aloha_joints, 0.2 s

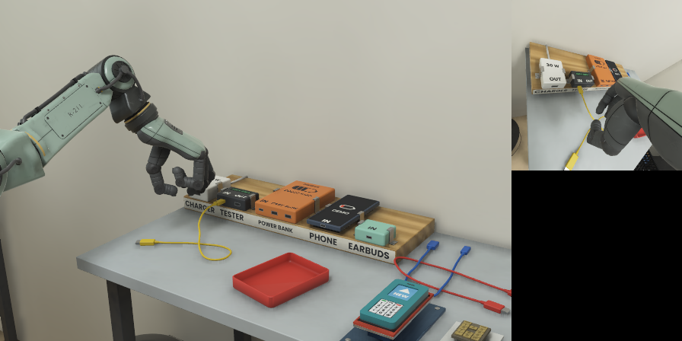R joints -31 12 96 -29 -89 51, 576 198 85, -6 -1 -100, 91 -42 -5, 6, tips 22 38 129, 24 74 131, 8 53 89, -13 48 80. Torso joints 728. Base. Camera 80 -916 543, 48 81 -32, 85 -52 -3
[-0.541, 0.204, 1.681, -0.502, -1.548, 0.884, 0.05, 0.022, 0.038, 0.129, 0.024, 0.074, 0.131, 0.008, 0.053, 0.089, -0.013, 0.048, 0.080, 0.728, 0.000, 0.000, 0.000]

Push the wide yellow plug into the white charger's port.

[-0.496, 0.130, 1.772, -0.376, -1.423, 0.607, 0.06, 0.022, 0.038, 0.129, 0.024, 0.074, 0.131, 0.008, 0.053, 0.089, -0.013, 0.048, 0.080, 0.728, 0.000, 0.000, 0.000]
